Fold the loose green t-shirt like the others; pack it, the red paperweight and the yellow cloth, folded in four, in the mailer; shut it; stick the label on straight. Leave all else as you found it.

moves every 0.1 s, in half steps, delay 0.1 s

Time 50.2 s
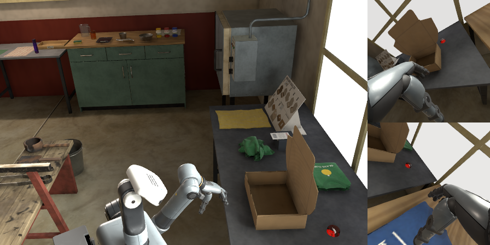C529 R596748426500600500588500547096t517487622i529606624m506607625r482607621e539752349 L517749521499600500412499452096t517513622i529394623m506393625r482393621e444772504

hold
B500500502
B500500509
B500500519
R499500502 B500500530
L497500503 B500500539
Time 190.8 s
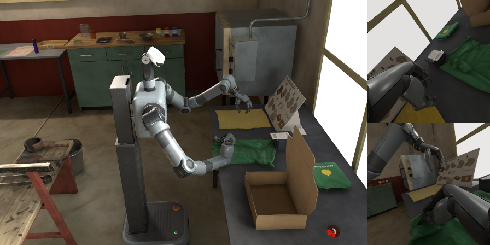C529 R547789717459556572569468565000t515537624i524552625m506552626r487548621e489758605 L585758751502600499407502537032t517478623i526429624m506429625r485429621e489757781

R503498503500470500500
R503498503500470500500
R501500503500468500500
R500500504500468500500
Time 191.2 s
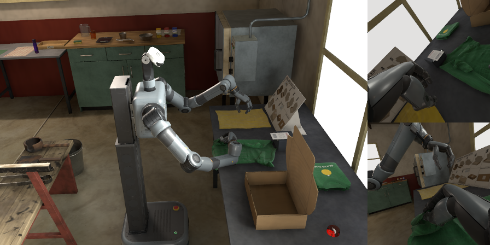C529 R547789717445556562555468577000t515537624i524552625m506552626r487548621e496756610 L585758751502600499407502537032t517478623i526429624m506429625r485429621e489757781

R502500505500470500500
R502502505500470500500
R501500503501470498500
R500500504501470498500
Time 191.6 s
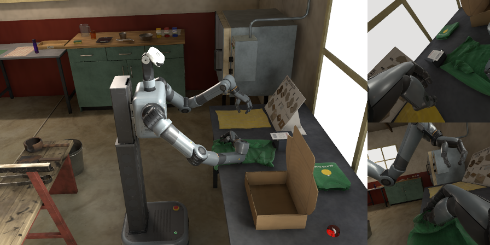C529 R547789717433556548536468588000t515537624i524551625m506552626r487548621e504752620 L585758751502600499407502537032t517478623i526429624m506429625r485429621e489757781

R500502504500470500500
R500502504500470500500
R500502504500476500500
R498500504500482500500
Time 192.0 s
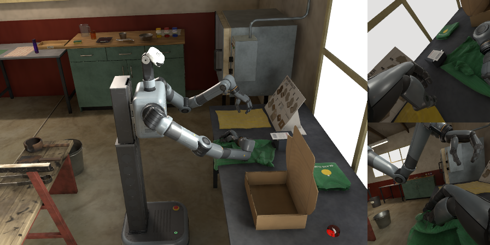C529 R547789717424556533516467593000t515537624i524551625m506552626r487548621e510747634 L585758751502600499407502537032t517478623i526429624m506429625r485429621e489757781

hold
hold
hold
hold
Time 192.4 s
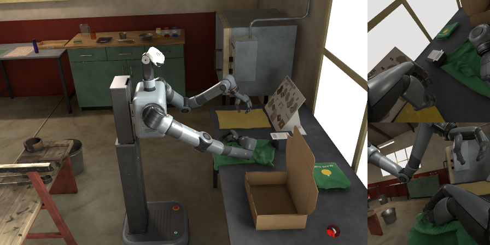C529 R547789717422556528511468594000t515537624i524551625m506552626r487548621e512745642 L585758751502600499407502537032t517478623i526429624m506429625r485429621e489757781

hold
Rt505530486i499483492m500491494r500503500
Rt503509495i500500498m500506498r499511501
Rt502486500i502519500m500517500r498522502
Rt501479500i502522499m500519499r498523501
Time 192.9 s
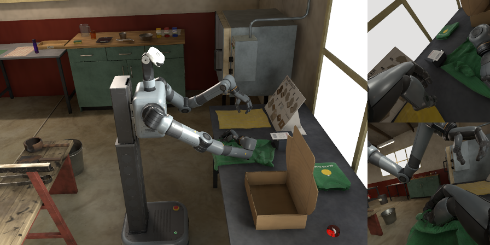C529 R547789717422556528511468594000t515539623i524554625m506556625r487555622e512745641 L585758751502600499407502537032t517478623i526429624m506429625r485429621e489757781

Rt501476501i502521499m500515499r499514499
Rt500488500i501510499m500510499r499508498
Rt500497500i500503500m500505500
hold
